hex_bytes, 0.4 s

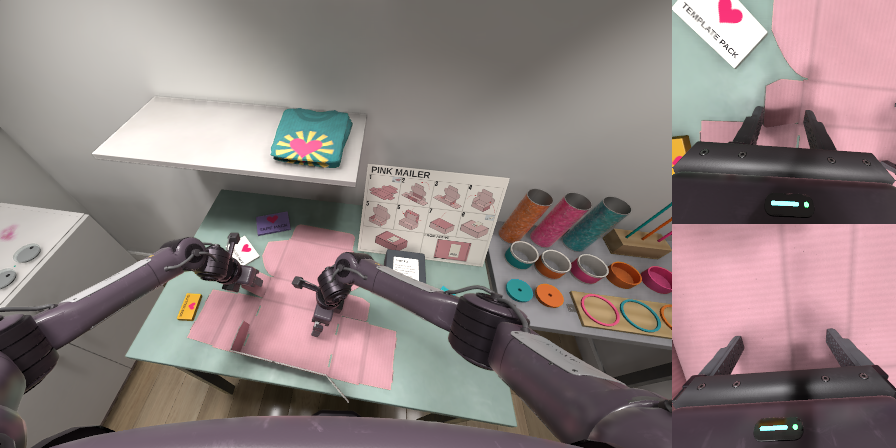R -43 820 317, -19 98 5, 23 0 97, 110. L -256 772 397, 14 95 27, 97 -8 -21, 53. Base. Camera 836, 0 78 62, 100 0 0

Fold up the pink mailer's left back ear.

7F88017FD80080080000081FA4B7A284080A8038BB7FF7FE7FB
